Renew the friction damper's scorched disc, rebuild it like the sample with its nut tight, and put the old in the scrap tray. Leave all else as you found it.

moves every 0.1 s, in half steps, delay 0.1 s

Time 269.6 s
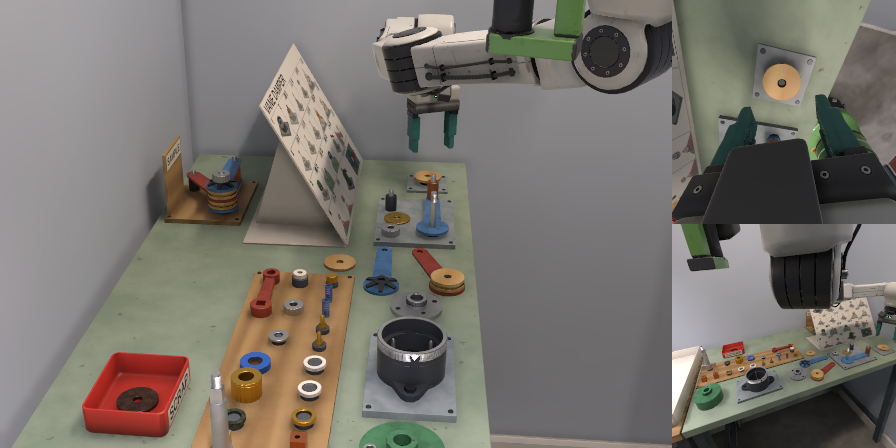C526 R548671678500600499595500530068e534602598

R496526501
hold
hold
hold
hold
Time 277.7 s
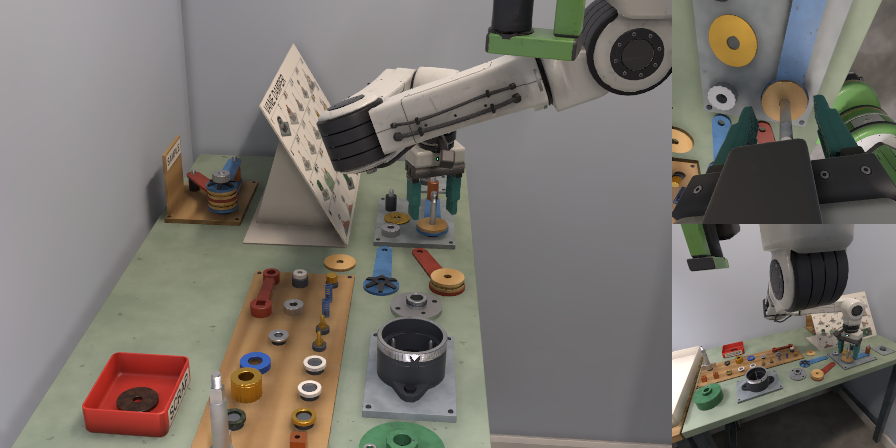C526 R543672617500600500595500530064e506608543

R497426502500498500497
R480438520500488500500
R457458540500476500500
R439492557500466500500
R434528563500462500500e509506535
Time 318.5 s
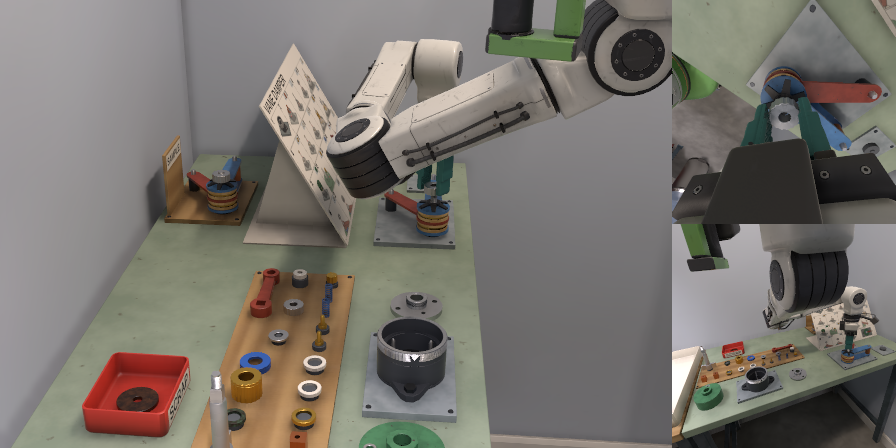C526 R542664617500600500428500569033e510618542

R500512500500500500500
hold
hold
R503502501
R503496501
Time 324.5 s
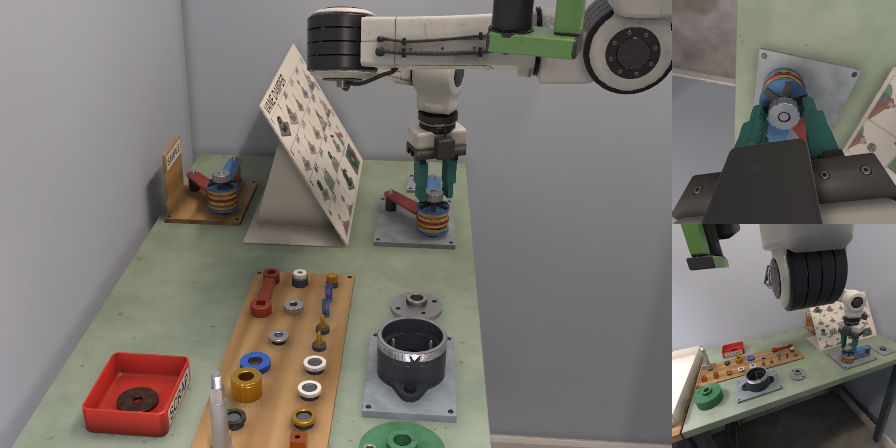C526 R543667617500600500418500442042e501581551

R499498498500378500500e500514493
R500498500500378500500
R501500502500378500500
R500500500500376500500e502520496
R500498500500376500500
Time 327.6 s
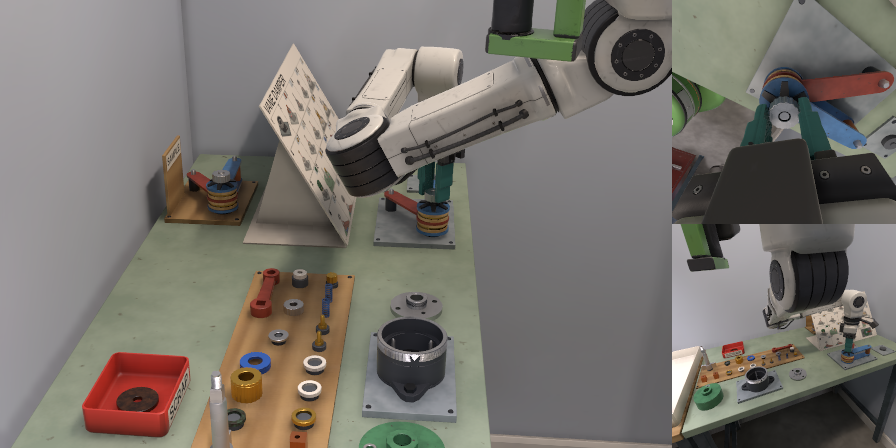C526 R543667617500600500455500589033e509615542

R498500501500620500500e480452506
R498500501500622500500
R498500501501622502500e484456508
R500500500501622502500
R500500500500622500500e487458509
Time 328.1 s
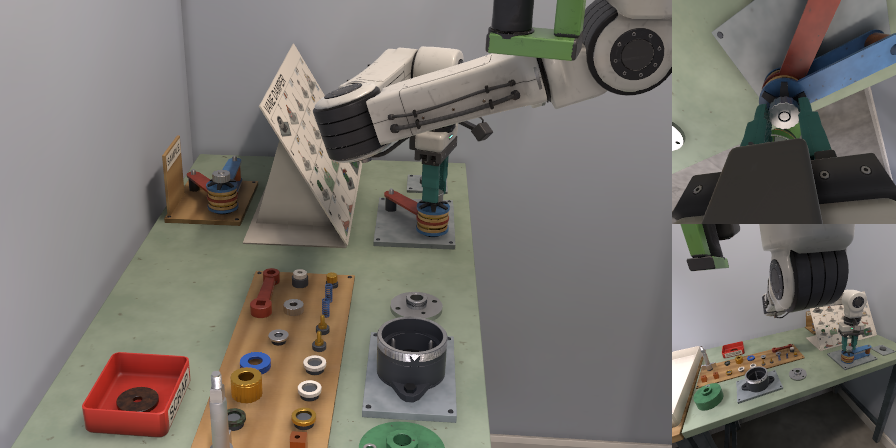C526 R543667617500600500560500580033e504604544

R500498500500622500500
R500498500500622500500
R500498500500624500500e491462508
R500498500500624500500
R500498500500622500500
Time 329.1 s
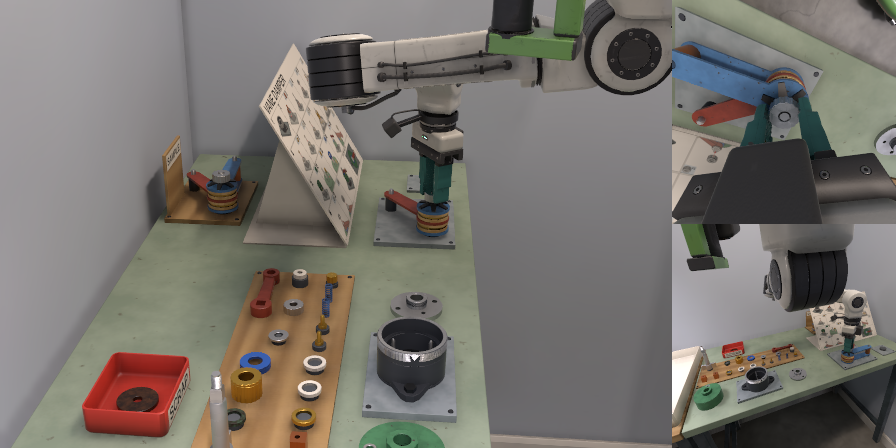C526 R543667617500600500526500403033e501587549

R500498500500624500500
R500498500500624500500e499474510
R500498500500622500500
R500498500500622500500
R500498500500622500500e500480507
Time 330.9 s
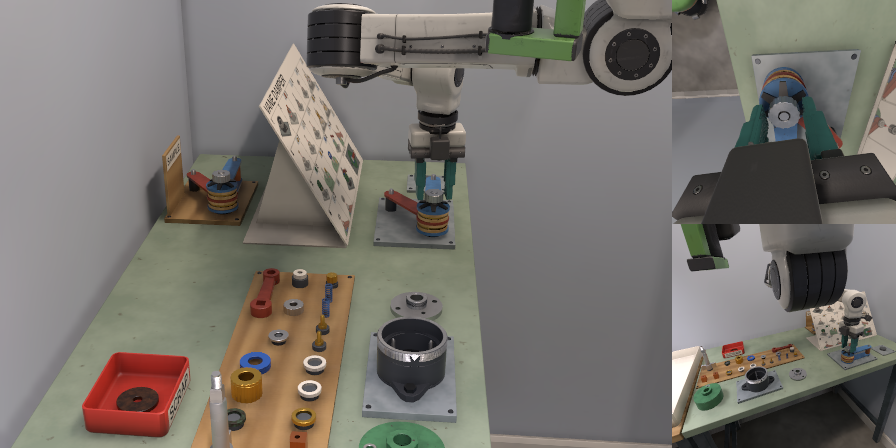C526 R543667617500600500400500496041e501579552

R500500500500450500500
R500500500500406500500
R500500500500382500500e500520493
R500498500500378500500
R500500500500378500500e500518493
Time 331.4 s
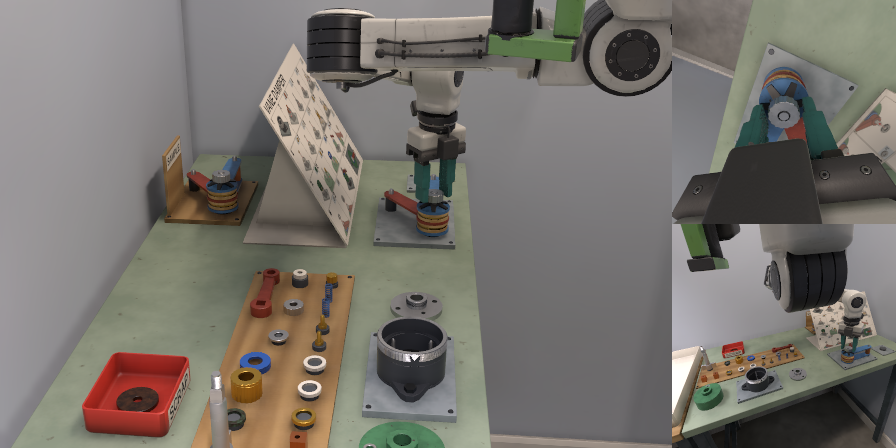C526 R543667617500600500426500433041e501582550

R500500500500378500500
R502500499500378500500e502520496
R502500499500378500500
R500498500500378500500e502524492
R500500500500378500500
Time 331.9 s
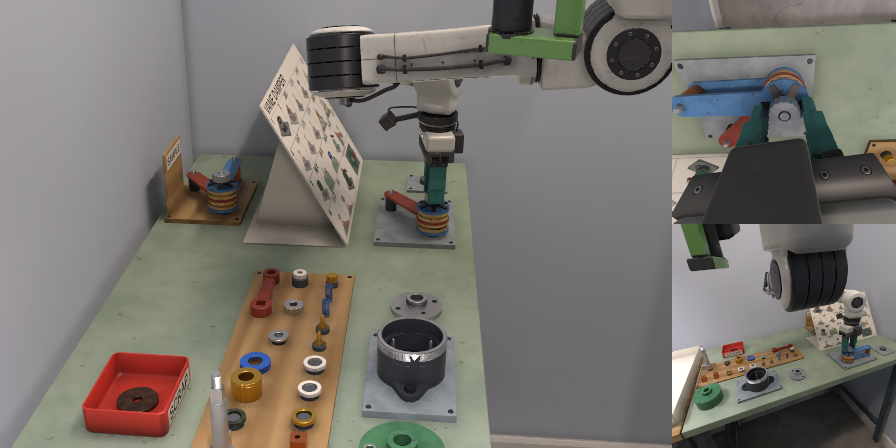C526 R543667617500600500527500404041e501588548

R500500500500378500500e503522493
R500500500500376500500
R500498500500376500500e504528492
R502500499500378500500
R502500499500378500500e504526492
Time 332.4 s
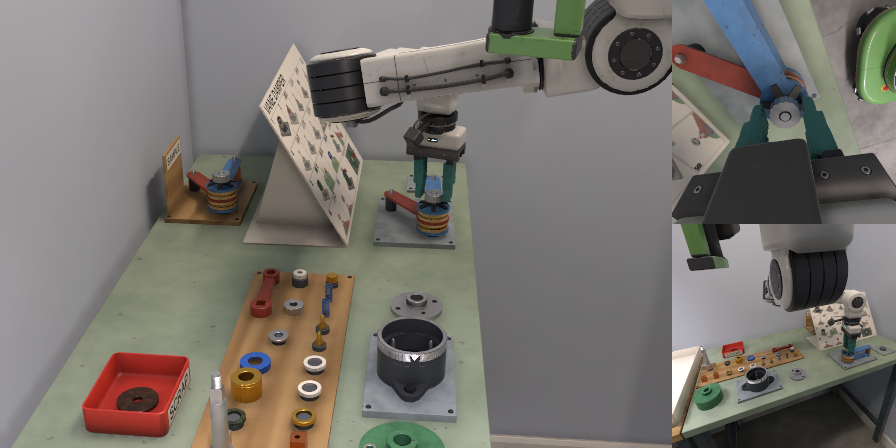C526 R543667617500600500600500495041e502596546

R500498500500378500500
R500500500500378500500
R500500500500378500500e511538491
R500500500500378500500
R500498500500378500500e512536492
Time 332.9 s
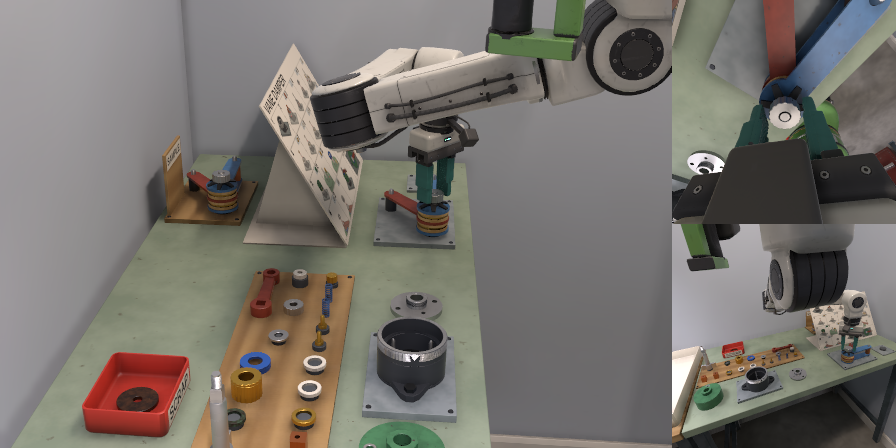C526 R543667617500600500558500582041e505605543

R500500500500378500500
R500500500500378500500e514540493
R500500500500378500500
R500498500500386500460e518540495
R502500499500428500500
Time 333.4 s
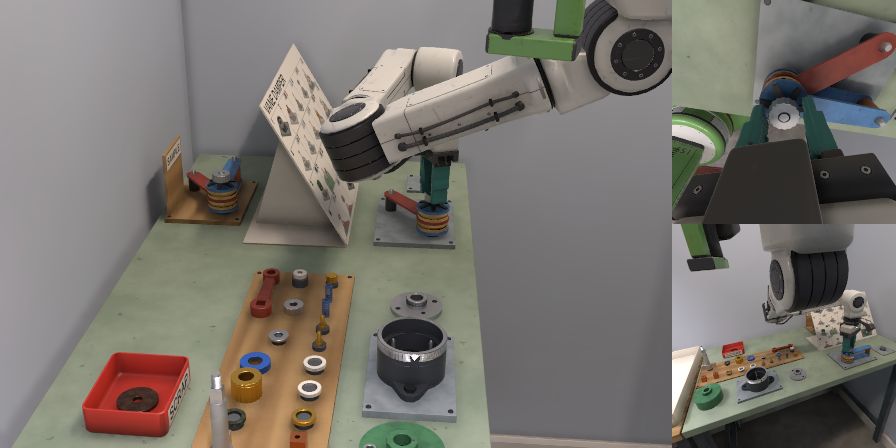C526 R543667617500600500452500588041e509616542

R500500500500472500500
hold
hold
hold
R501498502501508502500
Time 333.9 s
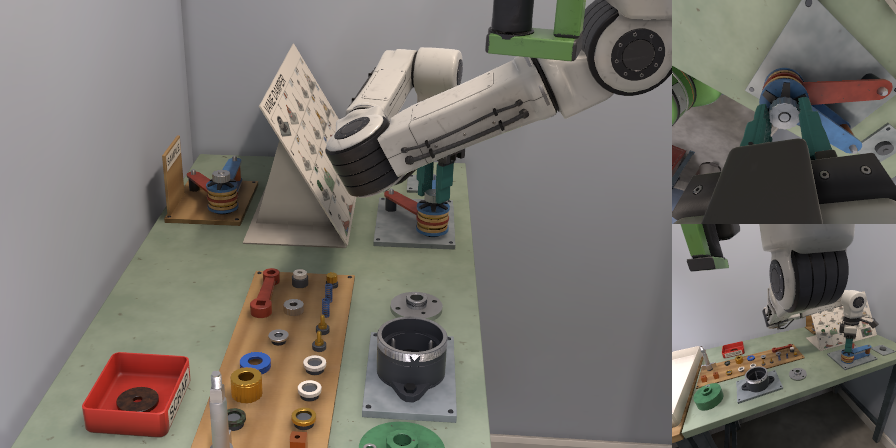C526 R543667617500600500434500575033e510617541

R501498502501550502500
R501498502500596500500e482460505
R500498500500618500500
R500498500500622500500e481454508
R500498500500624500500
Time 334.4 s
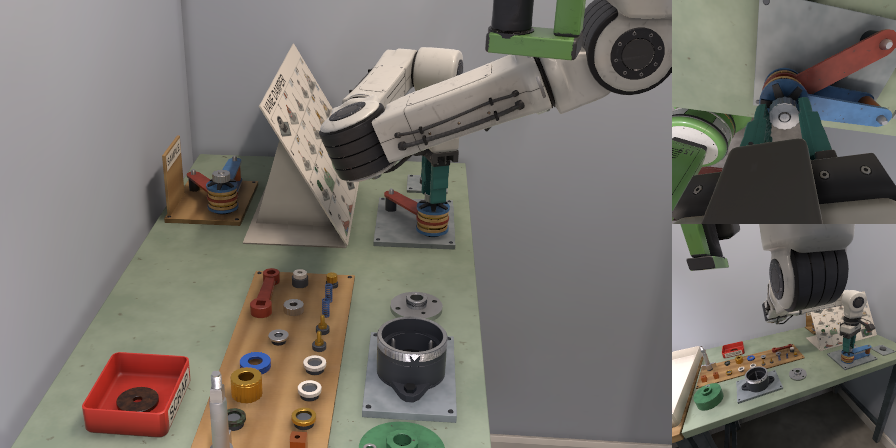C526 R543667617500600500496500600033e506609543

R500498500500624500500e484456508
R500498500500622500500
R500498500500622500500e488460508
R500498500500622500500
R500498500500622500500e491462508
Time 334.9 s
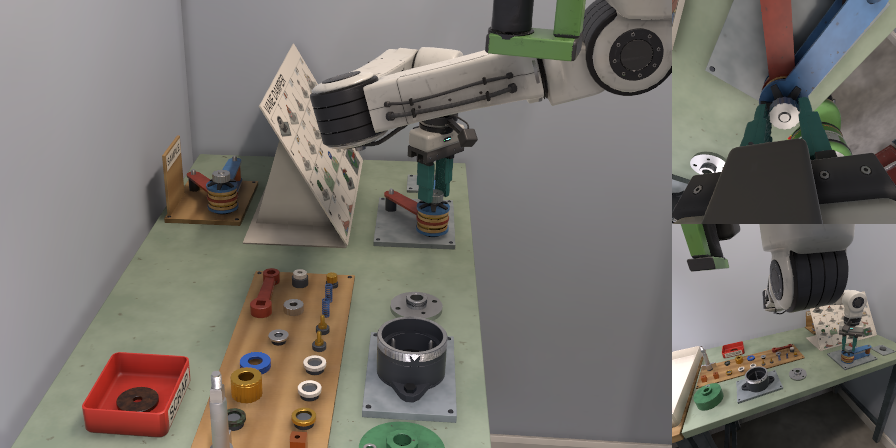C526 R543667617500600500593500536033e503599545

R500498500500622500500
R499498498500622500500e493464507
R499498498500622500500
R499498498500624500500
R499498498500624500500e498470511
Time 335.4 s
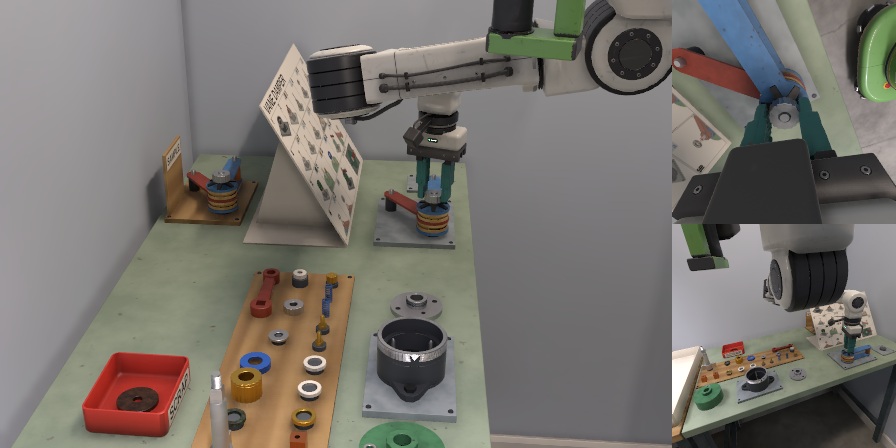C526 R543668617500600500580500440033e502591548

R499498498500622500500
R497498499500622500500
R497498499500622500500e499474510
R497498499500622500500
R497498499501622502500
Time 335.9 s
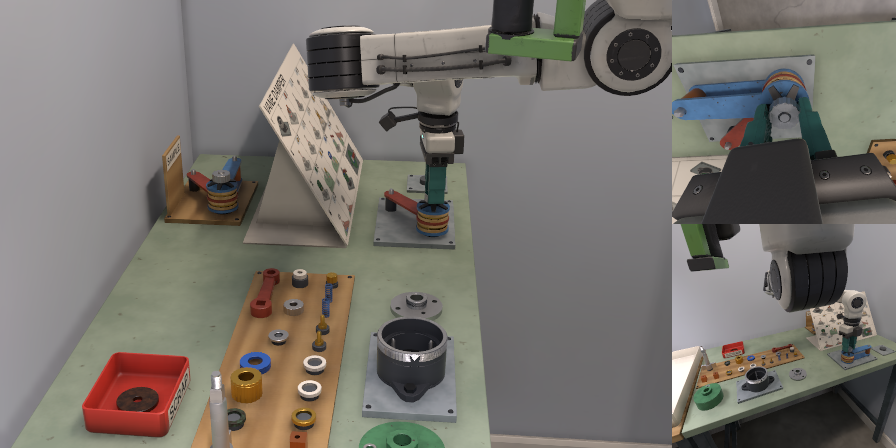C526 R543668617501600500481500402033e501584550

R498498501501622502500e500476512
R498498501501622502500
R498498501501622502500
R498498501501614502500e502484506
R498498501501574502500
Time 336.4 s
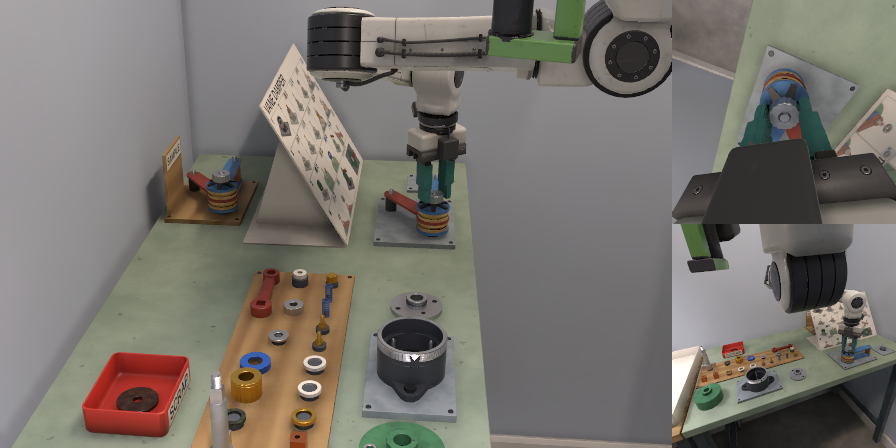C526 R543668617500600500404500473033e501579552

hold
hold
R498498501500500500500
hold
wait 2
R498498501500500500510
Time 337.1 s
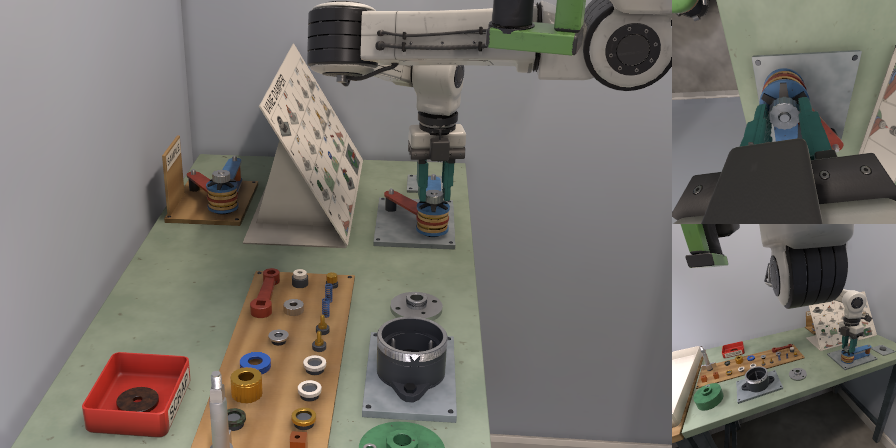C526 R543668617500600500400500496033e501579552

R498498501500500500508
hold
R498498501500498500500
hold
R502500499
R502500499500472500500
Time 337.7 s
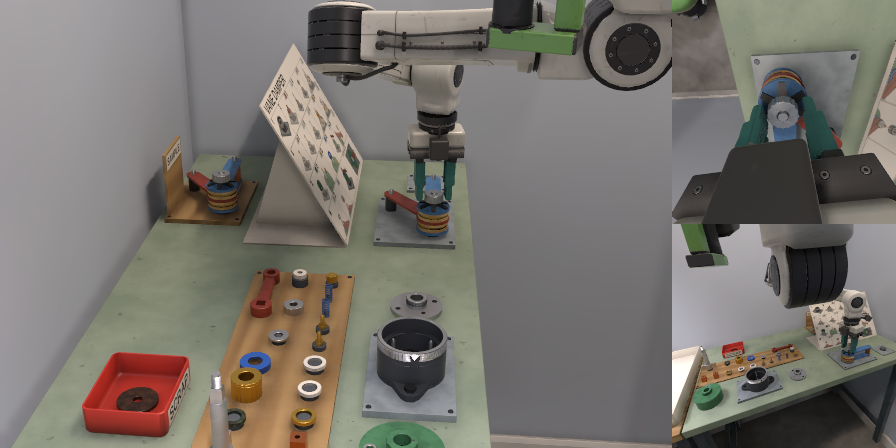C526 R542667617500600500400500496041e501579552

R502500499500426500500
R501500502500392500500e499518491
R501498502500380500500
R500498500500378500500e500516493
R500500500500378500500
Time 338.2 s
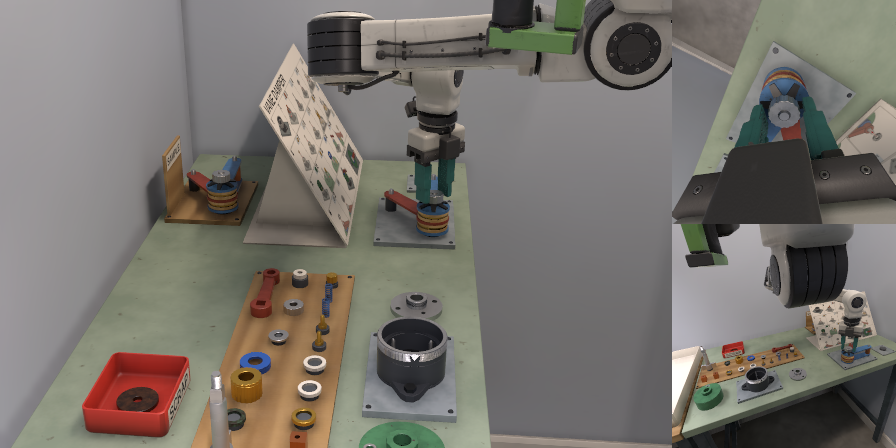C526 R543667617500600500433500425041e501583550

R500500500500378500500
R500500500500376500500e502522492
R500500500498376501500
R500498500498378501500
R502500499500378500500e503526491
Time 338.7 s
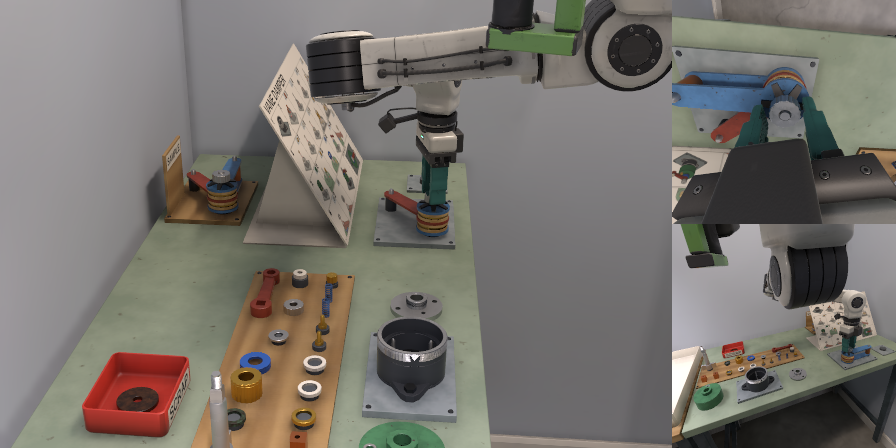C526 R543668617500600500539500408041e502590548

R502500499500378500500
R500500500500378500500
R500500500500378500500e508536490
R500498500500378500500
R500498500500378500500e509532492
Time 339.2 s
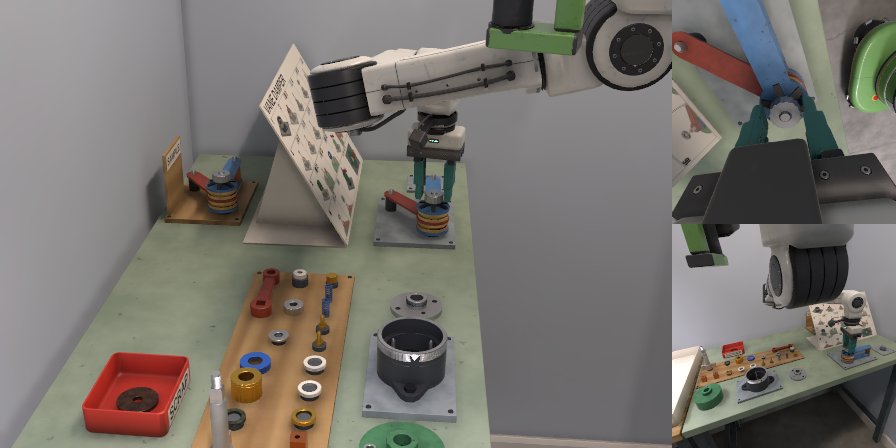C526 R543668617500600500600500494041e503599545

R500500500500378500500
R502500499500378500500e512536492
R502500499500378500500
R500500500500378500500e514540493
R500500500500378500500
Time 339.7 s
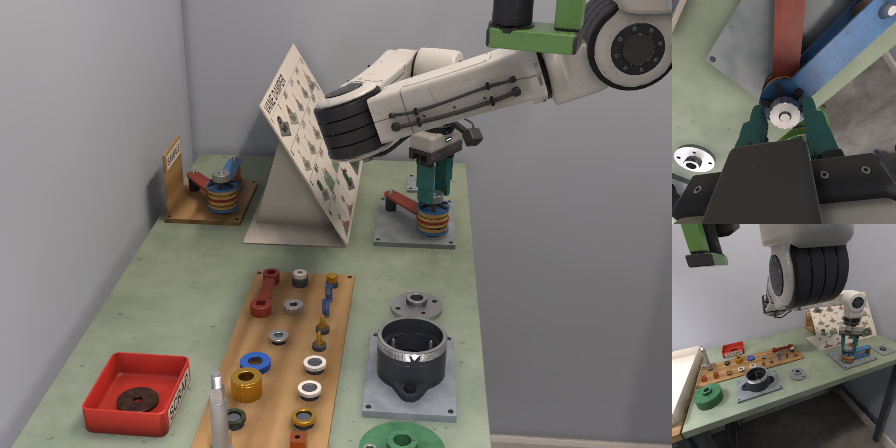C526 R543668617500600500549500587041e507609542

R500498500500378500500e520544494
R500498500500378500500
R500500500500378500500e524544496
R502500499500404500460
R500500500500452500500
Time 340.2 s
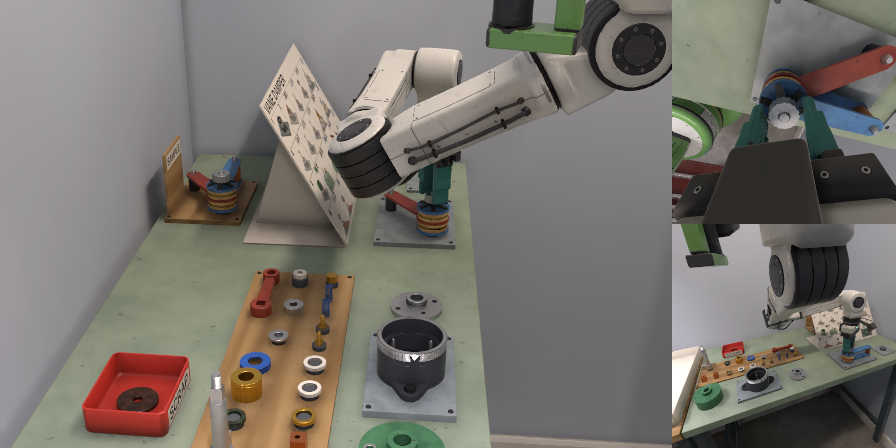C526 R543667617500600500439500579041e512620541

R501500502
hold
hold
hold
R500500500500528500500
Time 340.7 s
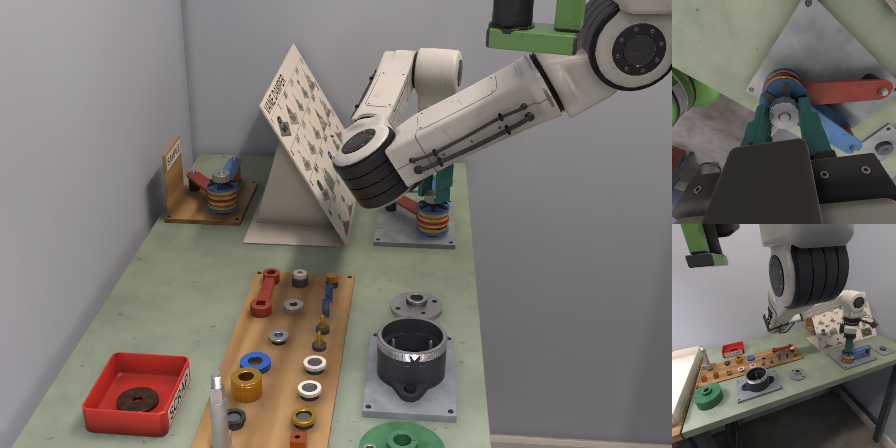C526 R543668617500600500436500577033e513621541

R500500500500574500500e482466505
R500500500500610500500
R501500502500622500500e475450509
R500500500500622500500
R500500500501622502500e481452510
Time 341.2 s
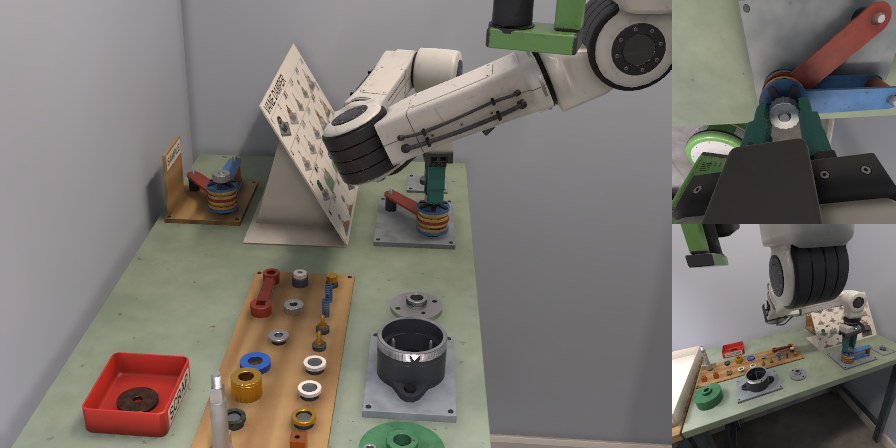C526 R543668617500600500519500598033e507611542

R500500500501622502500
R500500500500622500500
R500500500500622500500e487458509
R500500500500624500500
R500500500500624500500
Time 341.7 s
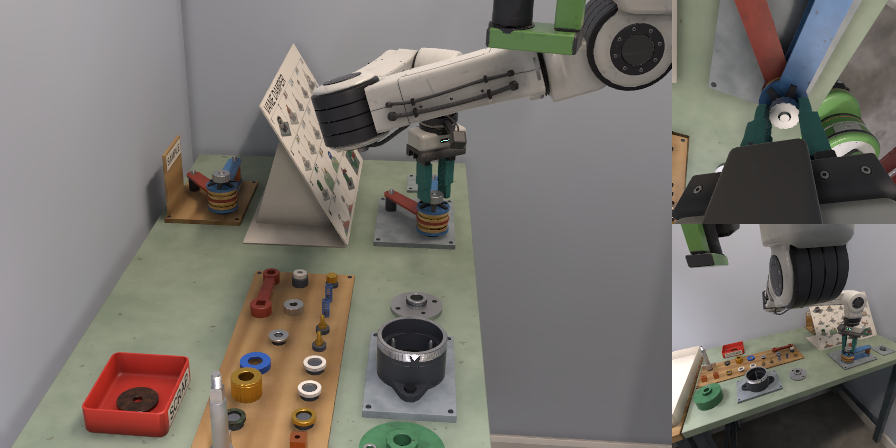C526 R543668617500600500599500514033e504600545

R499500498500622500500e492466510
R499500498500622500500
R499500498500622500500e493464512
R499500498500622500500
R499500498500622500500
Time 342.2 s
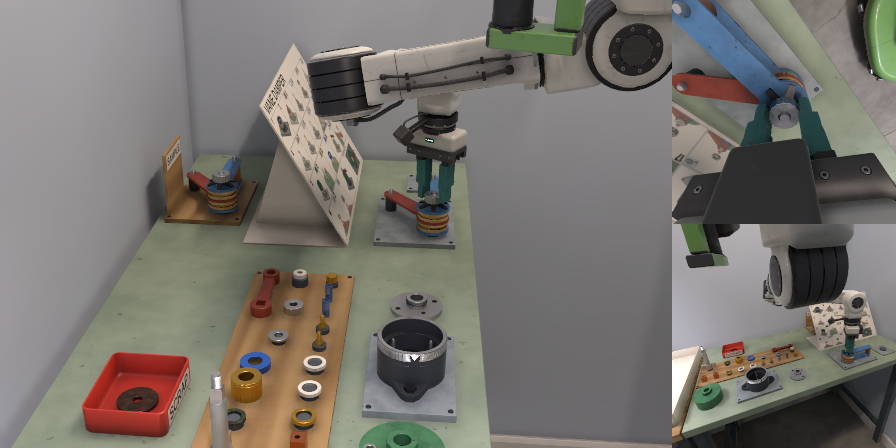C526 R543668617500600500565500424033e502591547

R497500499500622500500e497470509
R497500499501622502500
R497500499501622502500
R497500499501622502500e499470513
R498500501501622502500
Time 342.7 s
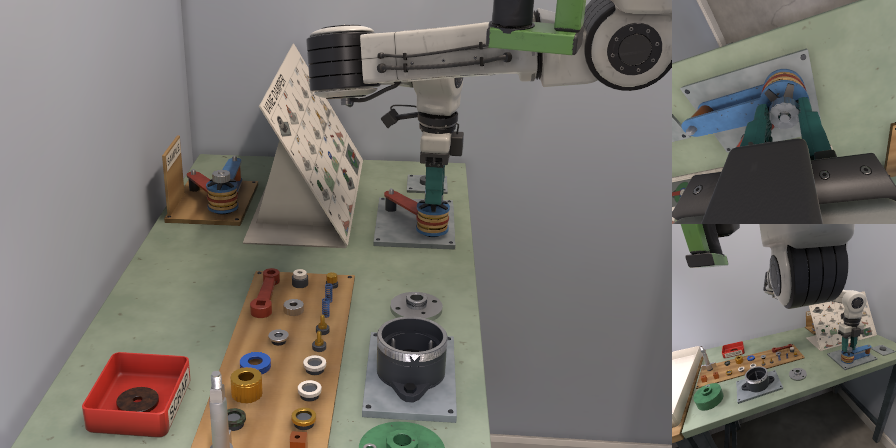C526 R543668617500600500450500414033e501584550

R498500501501622502500
R498500501500622500500e499482506
R498500501500624500500
R498498501500596500500e501482509
R498498501500548500500
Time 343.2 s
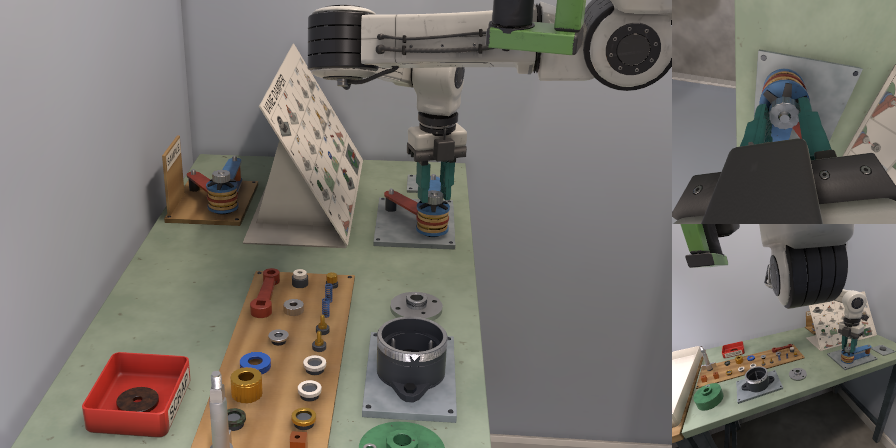C526 R543668617500600499400500493033e501579552

hold
hold
hold
R498498501502500499510
R498498501502500499508
R498498501500498500500
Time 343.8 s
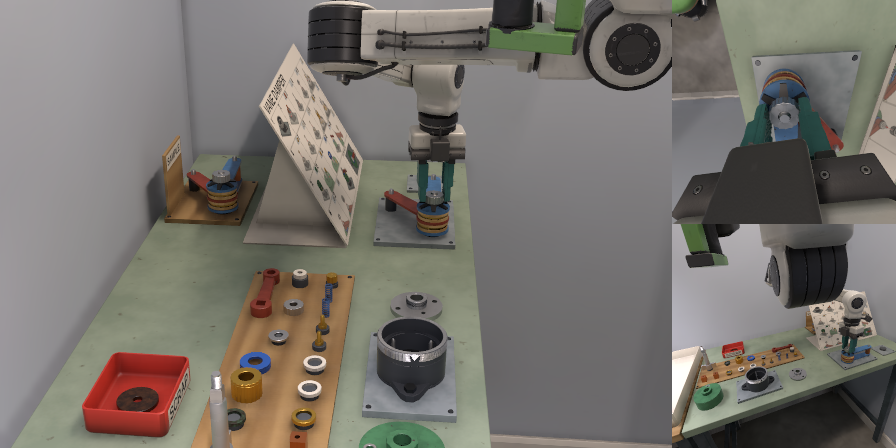C526 R543668617500600500400500496033e501579552

hold
hold
hold
R501500502500472500500
R503500501500426500500
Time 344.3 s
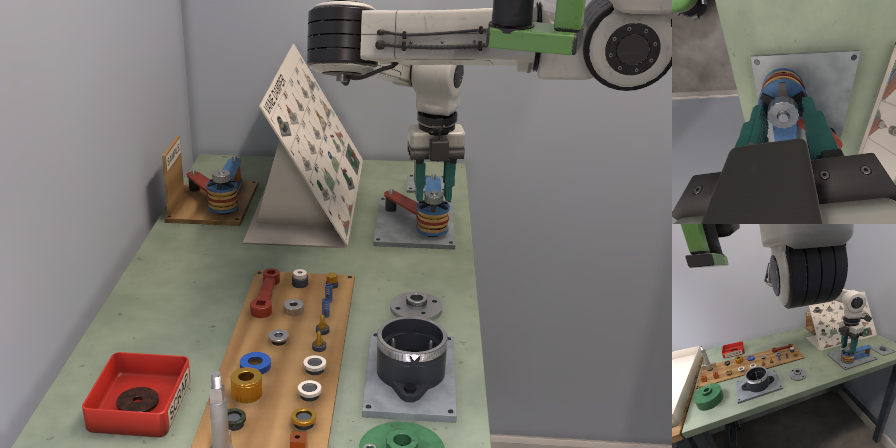C526 R543668617500600500400500493041e501579552

R502500499500392500500e500518493
R500500500500380500500
R500500500500378500500e500516493
R500500500500376500500
R500498500500376500500
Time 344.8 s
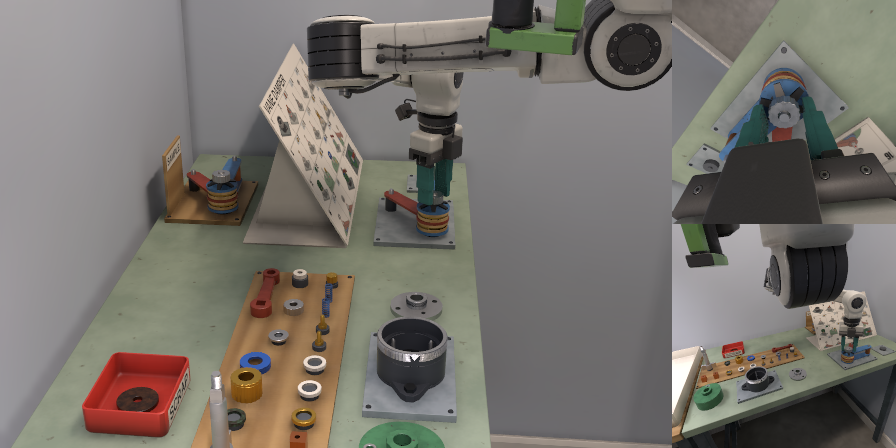C526 R543668617500600500451500413041e501584550

R500498500500378500500e502522492
R502500499498378501500
R500500500498378501500
R500500500500378500500e503526491
R500498500500378500500
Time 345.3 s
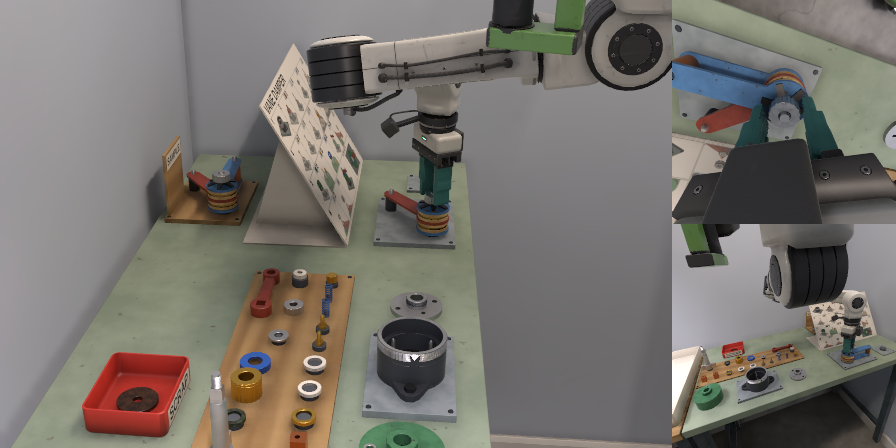C526 R543668617500600500558500418041e502591547

R500500500500378500500
R500500500500378500500e506532491
R502500499500378500500
R500498500500378500500e509532492
R500500500500378500500
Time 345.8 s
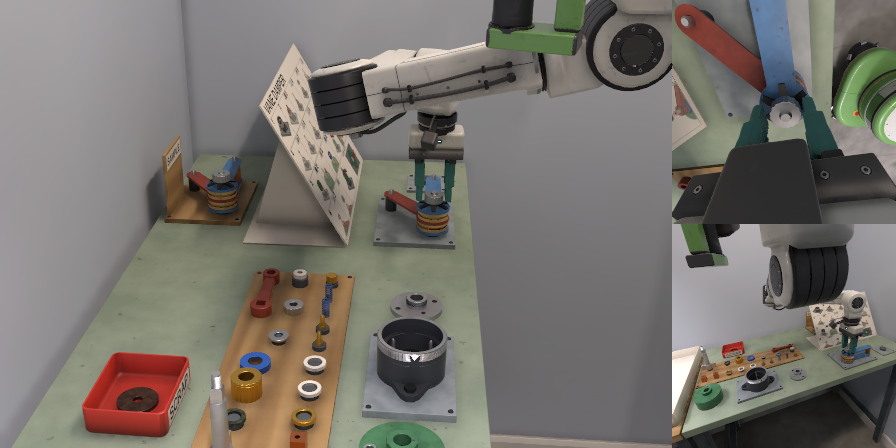C526 R543668617500600500599500517041e504600544

R500500500500378500500e512536492
R502500499500378500500
R500498500500378500500
R501500502500378500500e517542493
R500500500500378500500
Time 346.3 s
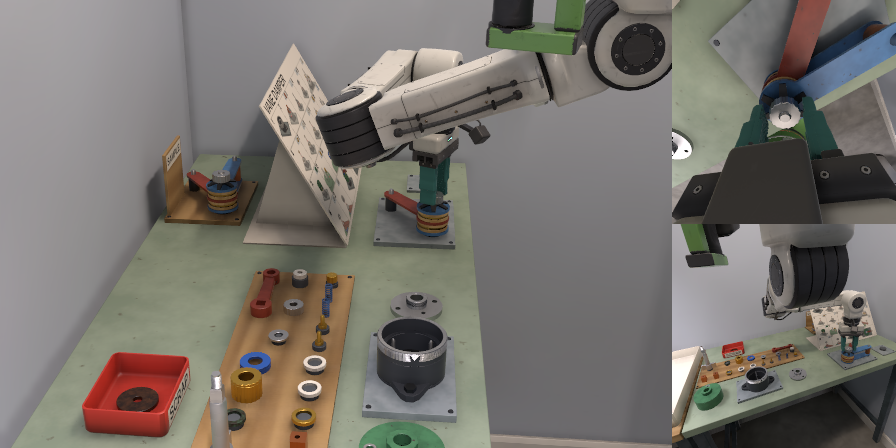C526 R543668617500600500528500596041e508611542

R502500499500378500500e520544494
R502500499500376500500
R501500502500404500460
R500498500500452500500
Re500498500
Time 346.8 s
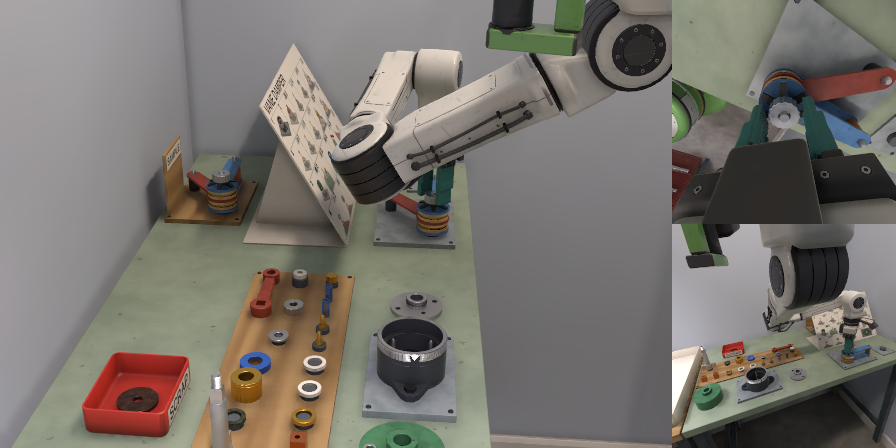C526 R543668617500600500436500577041e513621541

R500500500
hold
hold
R501500502500528500500
R501500502500574500500e483468507
